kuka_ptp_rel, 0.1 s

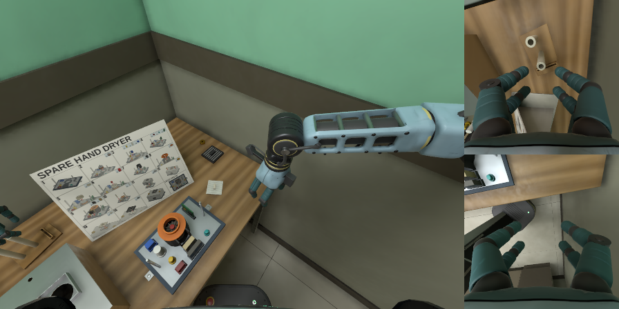R joints 100 38 -109 119 -89 75 -55, 383 -99 1071, 0 0 -100, 70 -71 0, 58, tips 18 -38 130, 19 37 131, -19 37 131, -19 -37 131. L joints 63 90 -97 60 -72 61 6, 300 690 960, 0 0 -100, 75 66 0, 38, tips 18 28 131, 19 -27 131, -19 -27 131, -19 27 131. Torso joints 847. Base. Camera 129 3 1542, 63 0 -77, 1 -100 0

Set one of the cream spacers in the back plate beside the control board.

R: GRIP(58.7)
L: PTP_REL {A1 -1.13, A2 -1.11, A3 -0.95, A4 -1.12, A5 1.52, A6 -1.63, A7 -0.67}
L: GRIP(38.9)
